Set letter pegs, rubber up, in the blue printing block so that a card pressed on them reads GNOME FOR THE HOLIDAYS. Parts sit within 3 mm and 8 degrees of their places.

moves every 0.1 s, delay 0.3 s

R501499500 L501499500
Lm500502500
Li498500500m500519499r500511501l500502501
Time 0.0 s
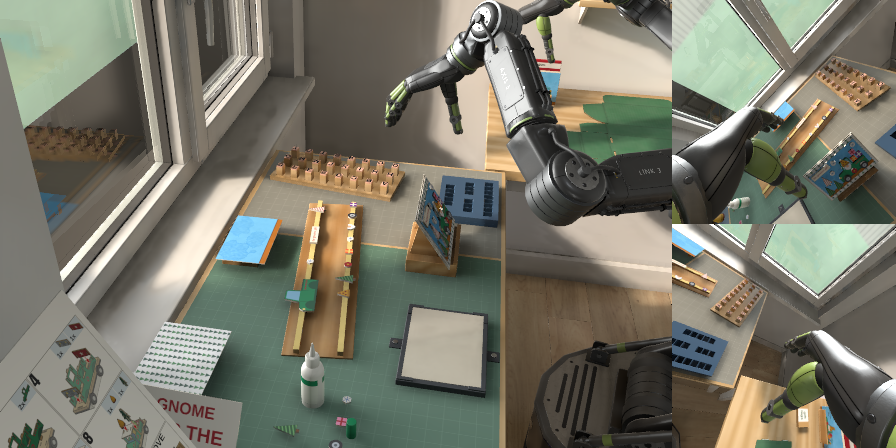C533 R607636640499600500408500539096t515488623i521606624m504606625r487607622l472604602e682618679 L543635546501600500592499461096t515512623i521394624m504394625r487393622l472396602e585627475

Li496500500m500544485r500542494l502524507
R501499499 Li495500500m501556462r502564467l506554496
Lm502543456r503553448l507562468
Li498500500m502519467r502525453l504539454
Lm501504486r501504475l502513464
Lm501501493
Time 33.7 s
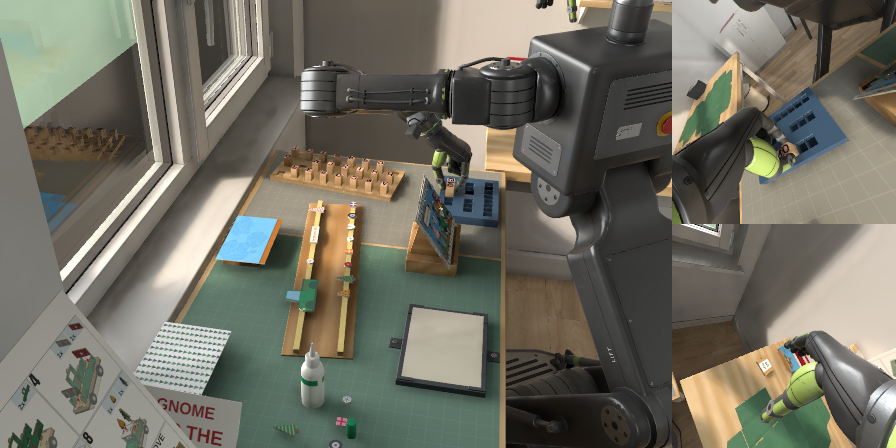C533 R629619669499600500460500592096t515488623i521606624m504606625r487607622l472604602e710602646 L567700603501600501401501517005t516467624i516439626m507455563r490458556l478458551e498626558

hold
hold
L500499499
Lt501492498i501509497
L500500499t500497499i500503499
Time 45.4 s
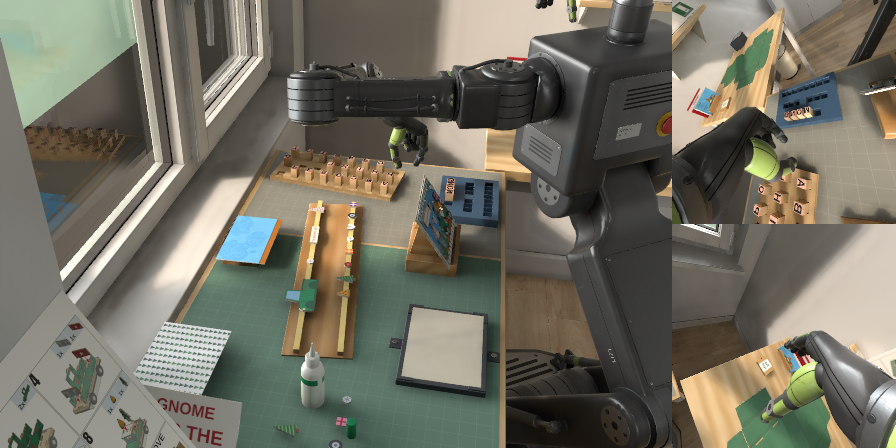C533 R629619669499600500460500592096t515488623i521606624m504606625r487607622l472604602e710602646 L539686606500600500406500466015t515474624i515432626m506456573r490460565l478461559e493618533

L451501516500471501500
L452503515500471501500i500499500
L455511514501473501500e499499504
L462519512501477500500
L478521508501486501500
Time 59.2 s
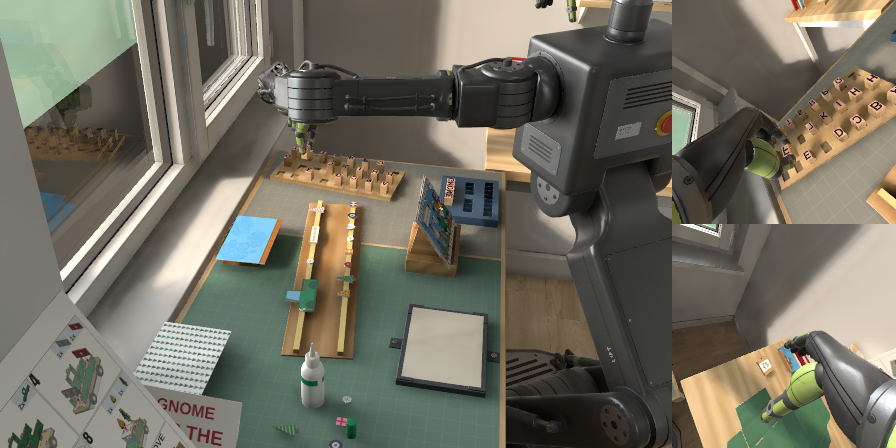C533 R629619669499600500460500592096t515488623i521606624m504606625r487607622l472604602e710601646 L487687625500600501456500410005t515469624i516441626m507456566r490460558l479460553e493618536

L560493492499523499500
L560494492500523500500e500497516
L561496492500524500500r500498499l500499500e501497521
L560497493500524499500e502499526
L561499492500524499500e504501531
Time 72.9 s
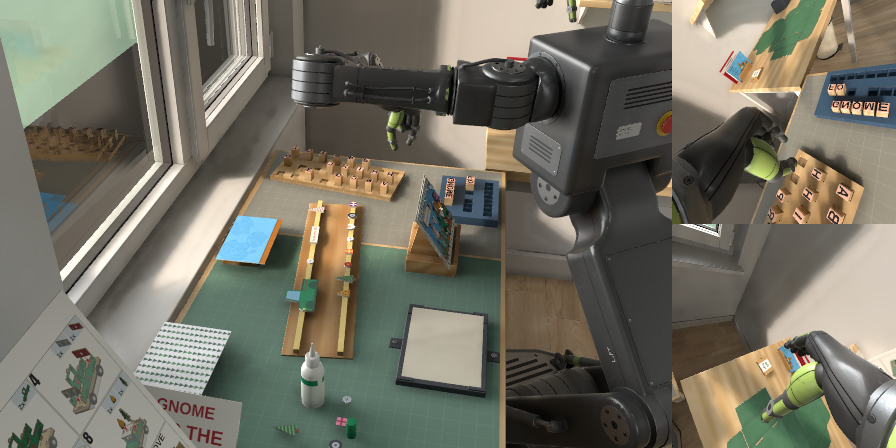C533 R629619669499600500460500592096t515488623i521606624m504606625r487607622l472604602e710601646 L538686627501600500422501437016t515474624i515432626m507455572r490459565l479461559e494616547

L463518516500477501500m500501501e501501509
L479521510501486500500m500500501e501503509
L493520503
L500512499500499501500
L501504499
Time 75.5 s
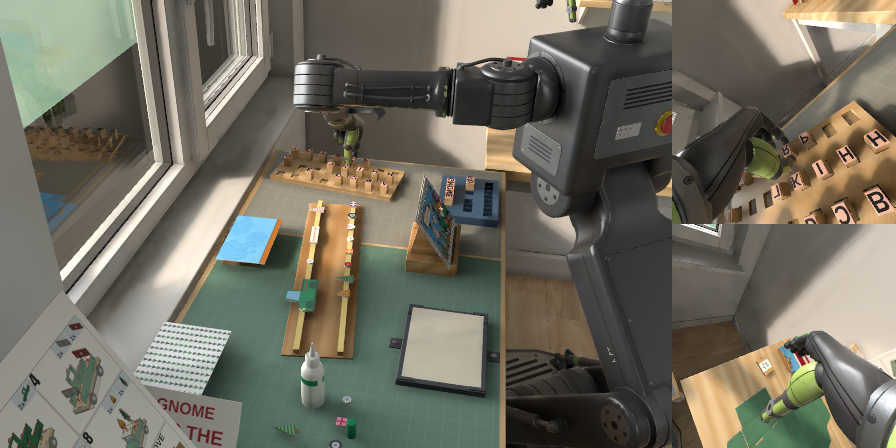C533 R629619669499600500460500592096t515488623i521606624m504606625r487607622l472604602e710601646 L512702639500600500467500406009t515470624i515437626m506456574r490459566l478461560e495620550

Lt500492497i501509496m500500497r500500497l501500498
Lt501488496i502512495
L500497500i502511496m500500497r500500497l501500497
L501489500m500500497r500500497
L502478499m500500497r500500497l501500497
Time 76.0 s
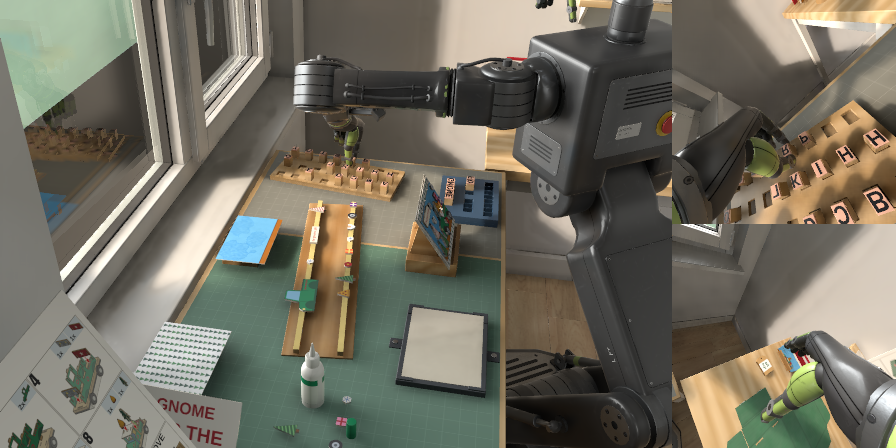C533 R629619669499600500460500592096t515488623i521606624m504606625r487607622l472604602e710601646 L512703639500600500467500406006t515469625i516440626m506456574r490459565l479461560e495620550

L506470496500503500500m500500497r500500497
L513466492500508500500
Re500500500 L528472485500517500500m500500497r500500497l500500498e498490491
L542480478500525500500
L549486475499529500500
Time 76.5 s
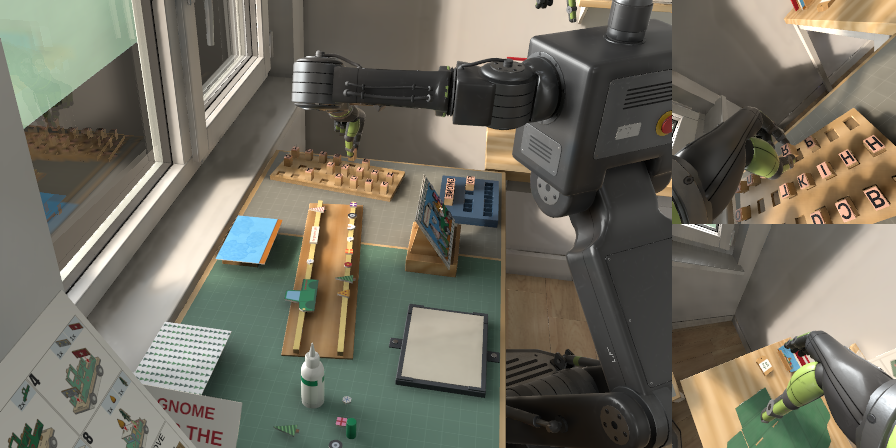C533 R629619669499600500460500592096t515488623i521606624m504606625r487607622l472604602e710601646 L512695638500600500465500406005t515469624i516441625m506456569r490460561l479460555e495617548

L550490474499530500500m500500497r500499498l500499498
L552492474500531500500
L552494473500531500500e503499513
L551496473499531500500t502488497m500499498r499499499l500499499
L551498474499531499500
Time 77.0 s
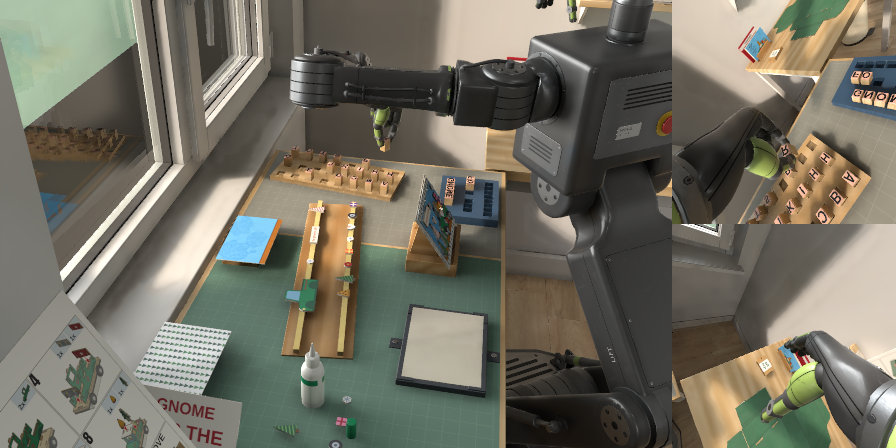C533 R629619669499600500460500592096t515488623i521606624m504606625r487607622l472604602e710601646 L534684628499600500428500431005t515469624i516441625m506456566r490460558l479460553e494615544

L551500474499531499500
L550503474499530500500r500498499e508502531
L547509476500528500500e512504535
L541517478500524500500e514508535
L526522486499515499500
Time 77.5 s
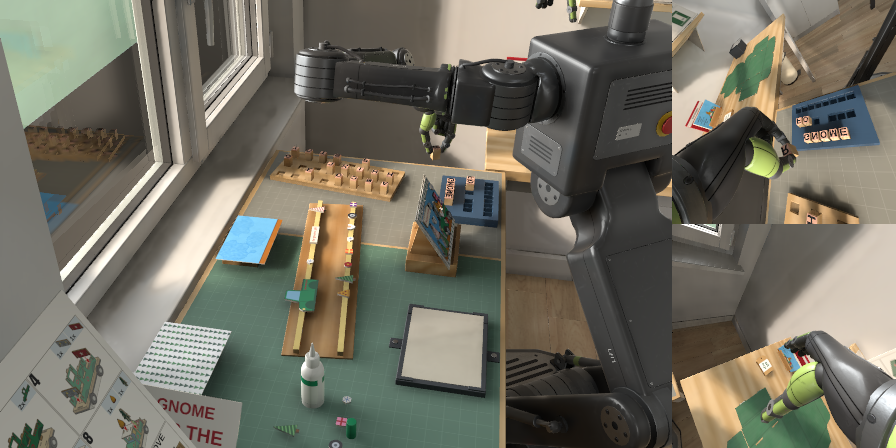C533 R629619669499600500460500592096t515488623i521606624m504606625r487607622l472604602e710601646 L562683614500600500402500482006t516469624i516441625m506455563r490458556l478459551e496616554

L510521494500506499500
L501513498
L499503499500500500500
hold
hold
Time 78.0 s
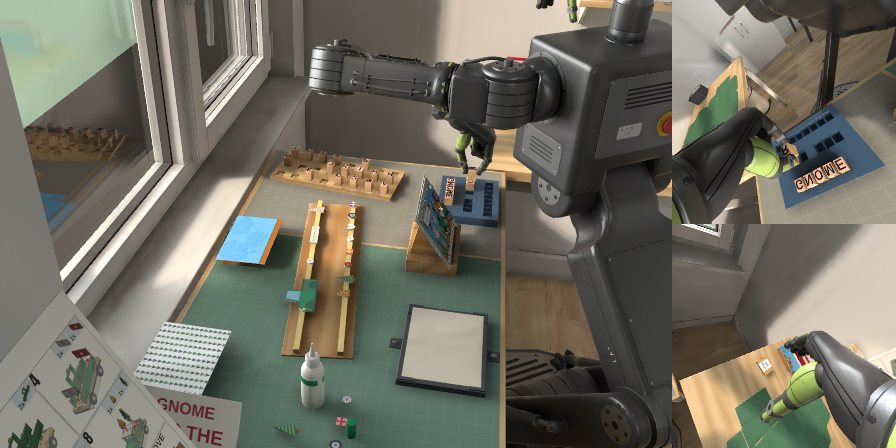C533 R629619669499600500460500592096t515488623i521606624m504606625r487607622l472604602e710601646 L579692605500600500402500518006t516469624i516441625m506455563r490457556l478459551e501620568

hold
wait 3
L500500499
hold
hold
L499499499
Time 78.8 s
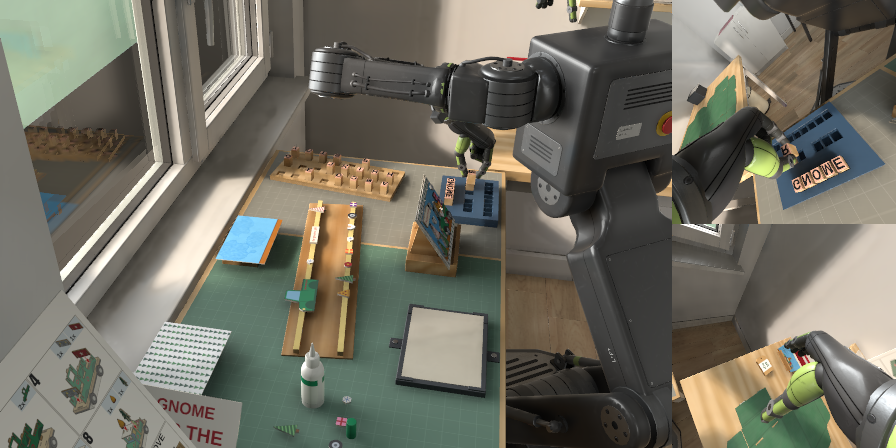C533 R629619669499600500460500592096t515488623i521606624m504606625r487607622l472604602e710601646 L579693605500600500402500518006t516469624i516441625m506455563r490457556l478459551e501621568

hold
L500499499
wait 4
L500502499501500500500
L500505499
L500509499501501500500
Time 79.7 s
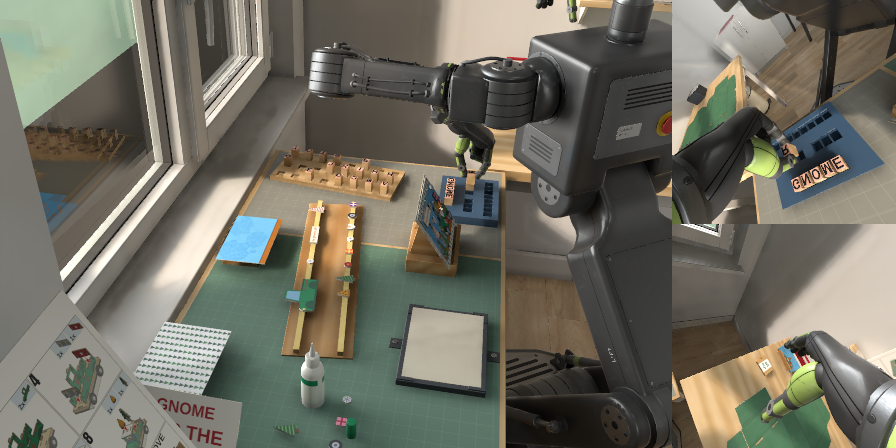C533 R629619669499600500460500592096t515488623i521606624m504606625r487607622l472604602e710601646 L579693605500600500402500518006t516469624i516441625m506455563r490457556l478459551e501621568

L500511499
L500512499
L500511499
L500508499
L500505499
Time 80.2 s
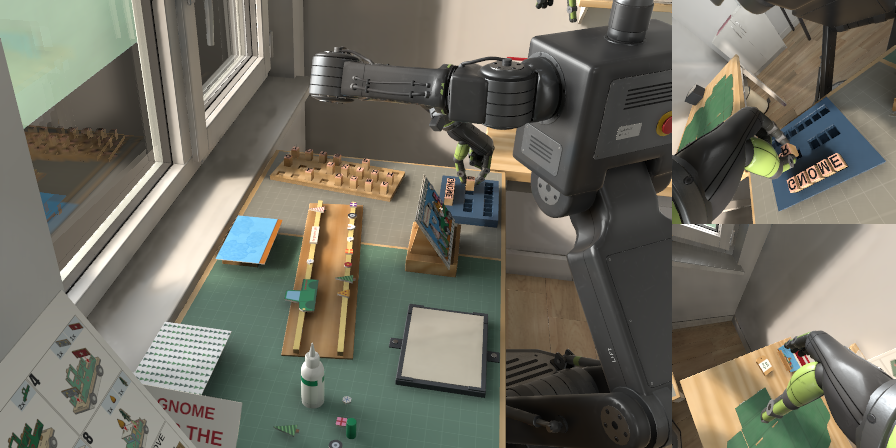C533 R629619669499600500460500592096t515488623i521606624m504606625r487607622l472604602e710601646 L579697605500600501402500519006t516469624i516441625m506455563r490457556l478459551e502623568

L501503499
L501502499
hold
hold
hold
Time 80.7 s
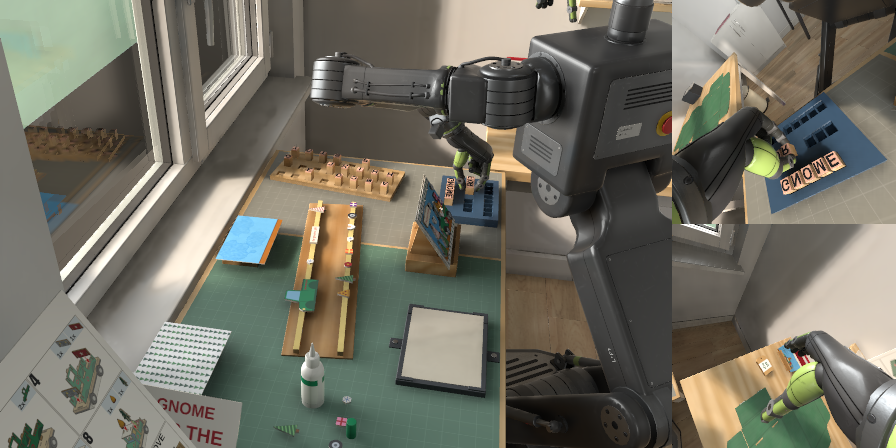C533 R629619669499600500460500592096t515488623i521606624m504606625r487607622l472604602e710601646 L579701605500600501402499519006t516469624i516441625m506455563r490457556l478459551e502625569

L500500499t501494499i501505499
Lt500499500i500501500
L500498499t500502500i500498500
L500495499t500504500i500496500
L499486500t500505500i500494500m500500502r500501502l500501502e499490500
L497478501500498500500i499494500m500503504r500504503l501503503
L488473505500493500500t499501500m500501505r500501505l500502505
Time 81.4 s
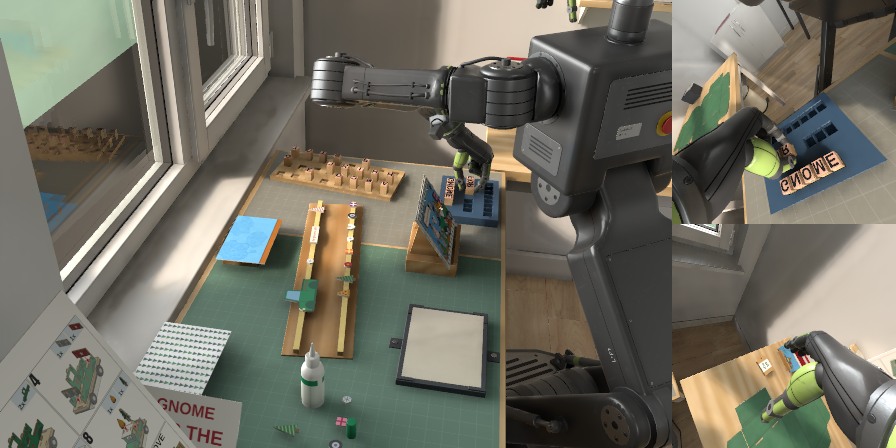C533 R629619669499600500460500592096t515488623i521606624m504606625r487607622l472604602e710601646 L579702605500600501402499519008t516470625i516439626m506455563r490457556l478459551e502626569

L476471510500488500500t499500500m500501507r500501503l500501503
L463477516500483500500m500500506r500499505l500500502
L453484522500478500500m500499504r500501505l501500502
L448490524500475500500m500500502r500501505e491493472
L448492525500474500500m500500502r500500502e494493476
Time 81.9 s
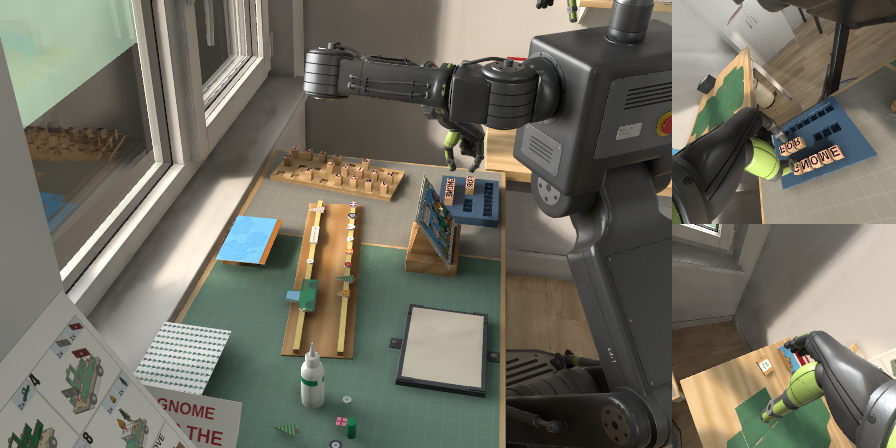C533 R629619669499600500460500592096t515488623i521606624m504606625r487607622l472604602e710601646 L571689608500600501400499506014t515474625i515432626m506457569r490459560l478461556e499619563

L448494524500474500500m500500502r500500501l500500502e496496481
L447495524500474500500m500500502
L448497524500475500500
L448498525500475501500t500501500l500500501
L447500525500474501500
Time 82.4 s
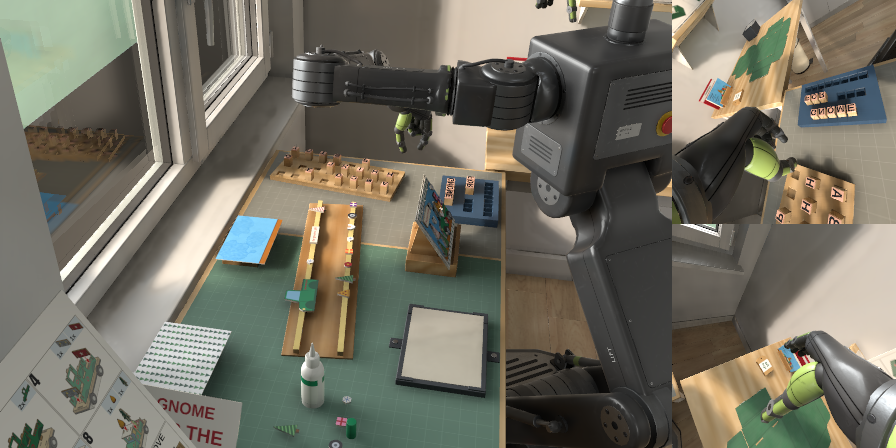C533 R629619669499600500460500592096t515488623i521606624m504606625r487607622l472604602e710601646 L543684622500600500409500459015t515474625i515432626m507457573r490460565l479461558e495616549

L448501525501474500500e500499503
L449503525501475500500e500499508
L450506524500475501500i500499500e502500512
L454514522500477501500
L462520519501481501500
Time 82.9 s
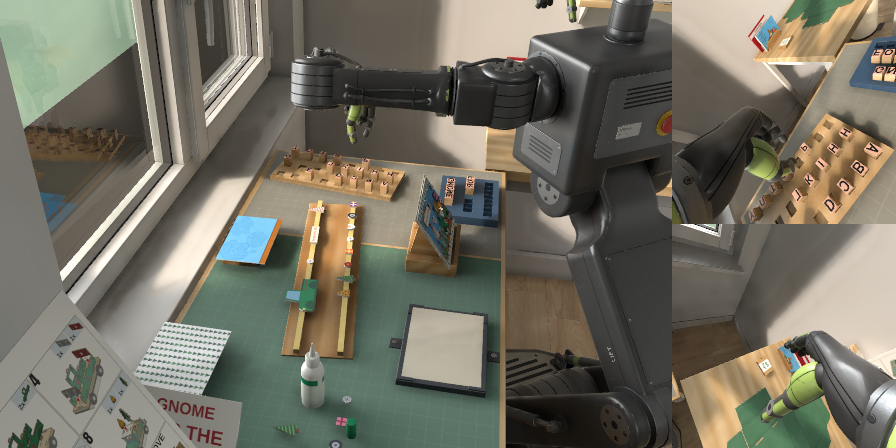C533 R629619669499600500460500592096t515488623i521606624m504606625r487607622l472604602e710601646 L513685635500600500438500421015t515475625i515432626m507457574r490460566l478461559e494616546

L478524511501489501500
L493522504500496501500
L500512500
hold
L501499499501500500500
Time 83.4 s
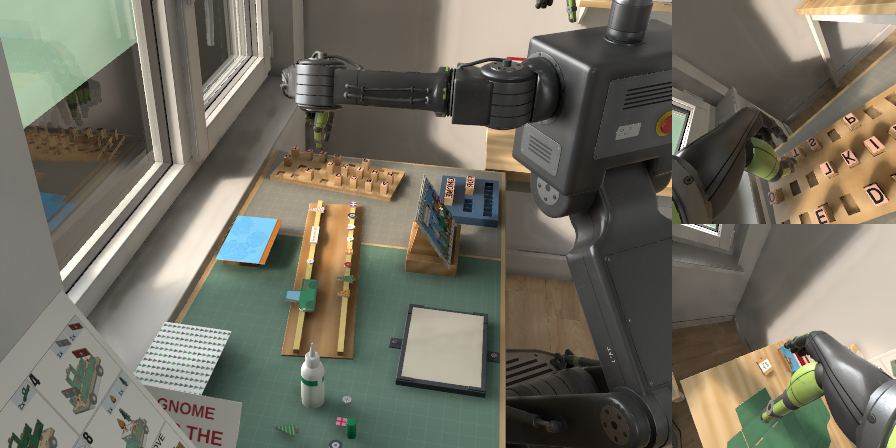C533 R629619669499600500460500592096t515488623i521606624m504606625r487607622l472604602e710601646 L494695645500600500467500406016t515475625i515431626m507457574r490460566l478461559e496620553

hold
hold
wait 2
L502498500
hold
hold
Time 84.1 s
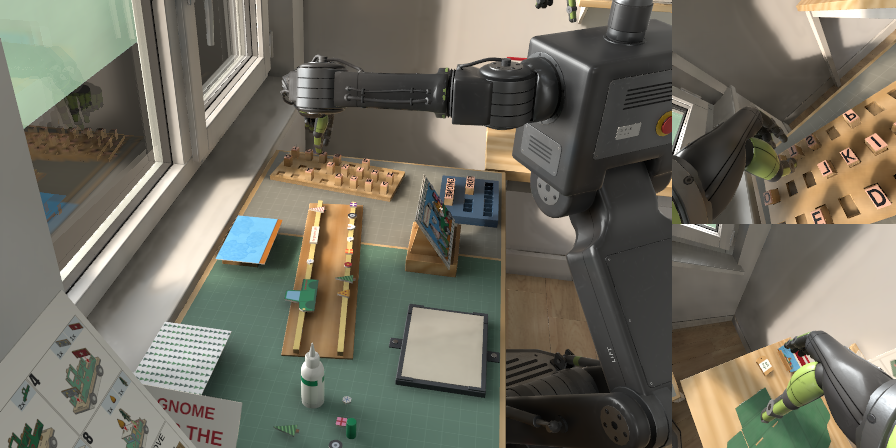C533 R629619669499600500460500592096t515488623i521606624m504606625r487607622l472604602e710601646 L494697645500600500467500405016t515475625i515431626m507457574r490460566l478461559e496622554

L501499499
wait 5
L501501500
L501505500
L501509500
L500511499t500494500i500506500
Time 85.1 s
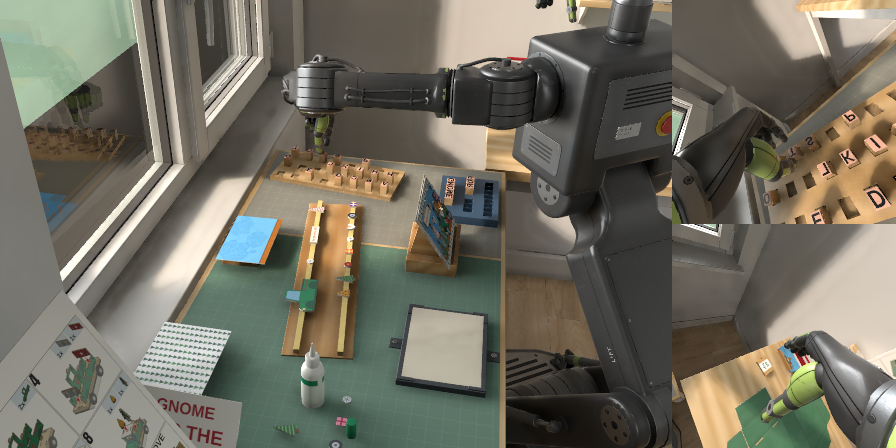C533 R629619669499600500460500592096t515488623i521606624m504606625r487607622l472604602e710601646 L494697645500600500467500405016t515475625i515431626m507457574r490460566l478461559e496622554

L501509499
L501506499t500494500i500506500
Lt500495500i500506500
Lt500495500i500506500
Lt500499499i500502499
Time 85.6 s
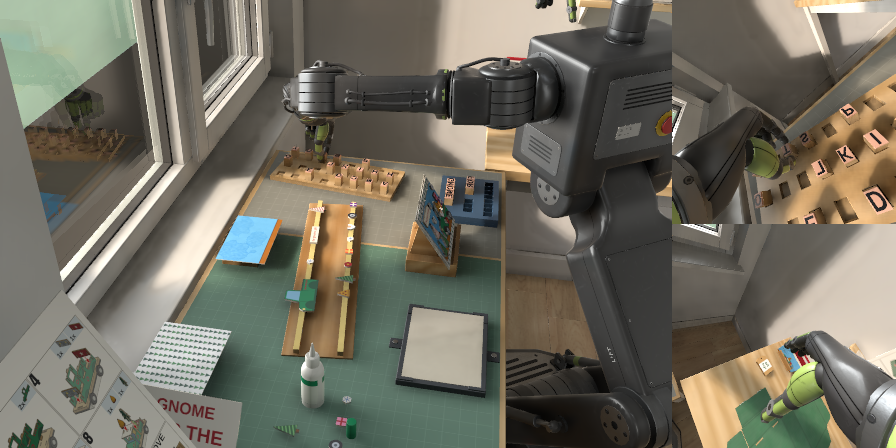C533 R629619669499600500460500592096t515488623i521606624m504606625r487607622l472604602e710601646 L494702645500600500467500405009t515470625i515436626m507457574r490460566l478461559e497625555

Lt501494498i501506498m500500499
Lt501490496i502510496m500500497r500500497l501499498
Lt501487496i502511496
L501497500m500500497l501499497
L501488499m500500497r500500497e499491500
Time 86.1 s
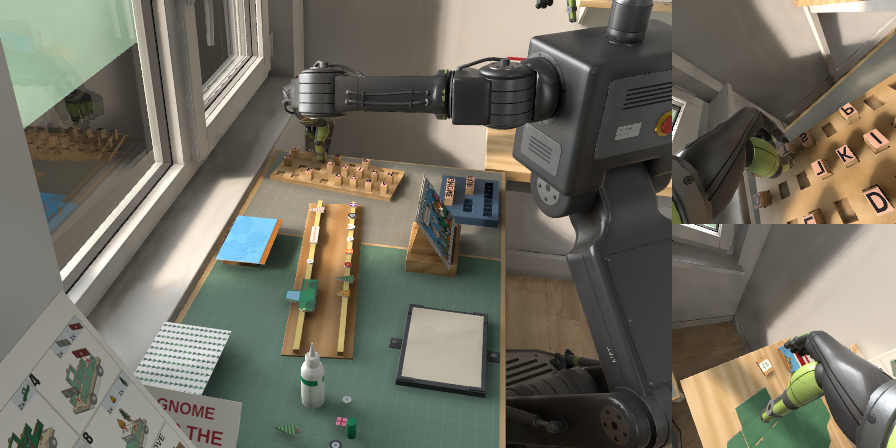C533 R629619669499600500460500592096t515488623i521606624m504606625r487607622l472604602e710601646 L494703645500600500467500405005t515468624i515439626m507456574r490460566l478461559e497625555

L502477499m500500497l500500498
L506468496500503500500m500500497r500500497l500500498
L514466490500507500500
L529470482500514500500t502489497m500500497r500500497l500499498
L543478474499521500500
